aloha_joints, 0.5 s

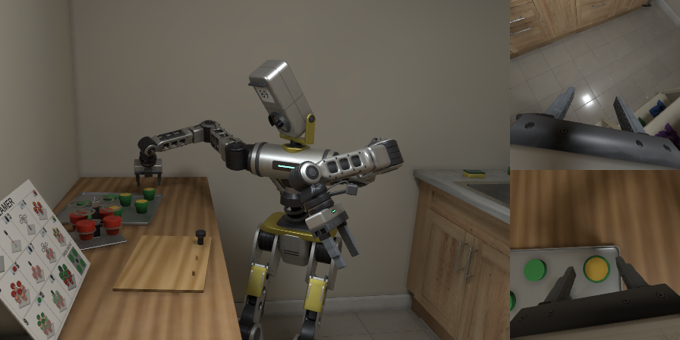R joints 77 136 -87 109 -110 96 117, 11 -652 80, -41 -29 -86, -59 81 1, 74. L joints 116 25 -119 68 -94 99 113, 572 299 179, 11 58 -81, 98 -19 0, 72. Torso joints 363. Base. Camera 1516 439 607, -90 -36 -24, -38 92 4
[2.024, 0.429, -2.081, 1.181, -1.645, 1.725, 1.981, 0.65, 1.352, 2.377, -1.525, 1.899, -1.918, 1.670, 2.040, 0.67, 0.363, 0.000, 0.000, 0.000]

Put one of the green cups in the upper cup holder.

[2.024, 0.429, -2.081, 1.181, -1.645, 1.725, 1.981, 0.65, 1.362, 2.361, -1.614, 1.899, -1.949, 1.604, 2.083, 0.67, 0.363, 0.000, 0.000, 0.000]
